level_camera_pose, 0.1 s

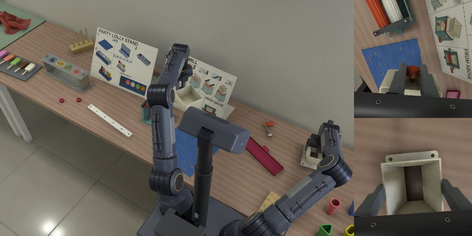R 662 1392 1009, 10 96 24, 92 0 -39, 89. L 5 1198 1249, 0 100 0, 86 0 52, 20. Base. Camera 1468, -1 75 66, 100 1 0
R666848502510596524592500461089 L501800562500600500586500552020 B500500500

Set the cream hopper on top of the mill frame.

R665837502510597524593500463085 L501799562500600500586500552000
